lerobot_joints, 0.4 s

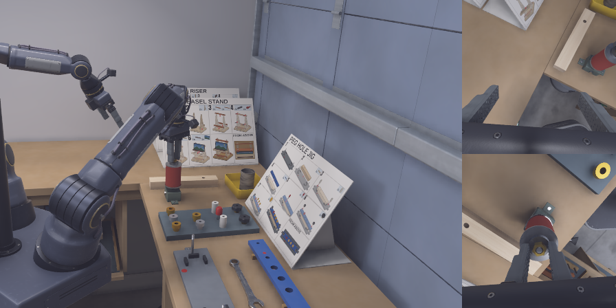R joints -13 56 20 55 -35 82 122, 591 -29 159, 0 0 -100, -100 -4 0, 25. L joints 45 19 67 101 -46 52 20, 514 197 259, 48 -14 -86, -27 -96 0, 110. Torso joints 556. Base. Camera -580 -1051 747, 78 52 -34, 58 -81 7
{"right_j1.pos": -13.2, "right_j2.pos": 56.3, "right_j3.pos": 20.0, "right_j4.pos": 55.0, "right_j5.pos": -34.9, "right_j6.pos": 82.0, "right_j7.pos": 122.3, "right_grip.pos": 23, "left_j1.pos": 44.9, "left_j2.pos": 19.4, "left_j3.pos": 66.8, "left_j4.pos": 101.5, "left_j5.pos": -46.5, "left_j6.pos": 52.4, "left_j7.pos": 19.6, "left_grip.pos": 100, "t1.pos": 556.3, "forward.pos": 0.0, "left.pos": 0.0, "turn_left.pos": 0.0}

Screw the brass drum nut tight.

{"right_j1.pos": -9.4, "right_j2.pos": 57.6, "right_j3.pos": 29.1, "right_j4.pos": 55.1, "right_j5.pos": -42.0, "right_j6.pos": 84.4, "right_j7.pos": 71.7, "right_grip.pos": 23, "left_j1.pos": 44.9, "left_j2.pos": 19.4, "left_j3.pos": 66.8, "left_j4.pos": 101.5, "left_j5.pos": -46.4, "left_j6.pos": 52.4, "left_j7.pos": 19.6, "left_grip.pos": 100, "t1.pos": 556.1, "forward.pos": 0.0, "left.pos": -0.1, "turn_left.pos": 0.0}
